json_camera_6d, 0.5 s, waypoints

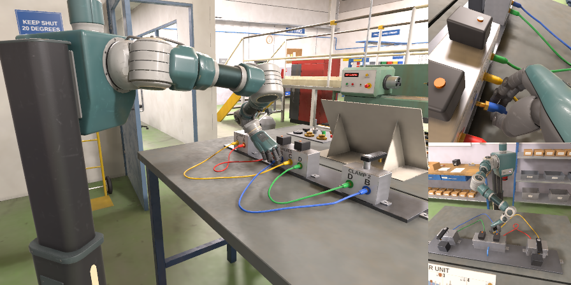R 245 76 1117, 33 84 44, 43 28 -86, 7, tips 12 36 124, 23 57 125, 6 59 125, -10 43 55, -22 42 51. Base. Camera 415, -2 -97 -26
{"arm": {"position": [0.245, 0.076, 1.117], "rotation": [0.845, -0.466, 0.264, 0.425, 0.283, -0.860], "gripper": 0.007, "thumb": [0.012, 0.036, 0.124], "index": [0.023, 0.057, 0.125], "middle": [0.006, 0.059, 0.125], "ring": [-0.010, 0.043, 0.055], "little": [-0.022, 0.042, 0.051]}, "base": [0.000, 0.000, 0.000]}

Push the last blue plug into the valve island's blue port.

{"arm": {"position": [0.252, 0.075, 1.120], "rotation": [0.848, -0.463, 0.257, 0.418, 0.285, -0.863], "gripper": 0.000, "thumb": [0.017, 0.060, 0.114], "index": [0.021, 0.044, 0.120], "middle": [0.005, 0.046, 0.119], "ring": [-0.010, 0.042, 0.056], "little": [-0.022, 0.042, 0.051]}, "base": [0.000, 0.000, 0.000]}
